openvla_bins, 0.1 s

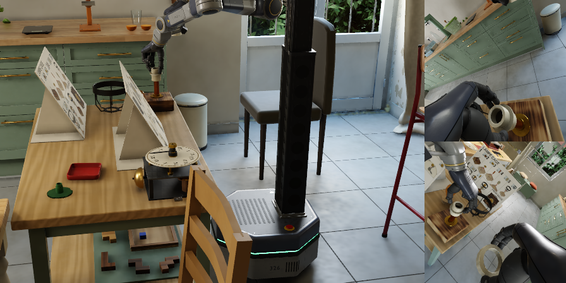R -170 -492 2583, -1 93 37, -89 16 -43, 53, tips 15 10 124, 23 78 125, 6 78 125, -10 43 56, -22 42 50. L -238 -304 2435, 0 94 35, 62 28 -73, 47, tips 15 -16 124, 23 -78 125, 6 -78 125, -10 -41 65, -22 -39 59. Base. Camera 1576, 1 -93 -36

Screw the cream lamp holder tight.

128 128 128 128 128 128 101 128 128 128 128 128 128 128 128 128 128 128 128 128 128 128 128 127 128 128 112 121 124 128 128 128 128 128 128 128 128 128 128 128 128 128 128 128 128 128 128
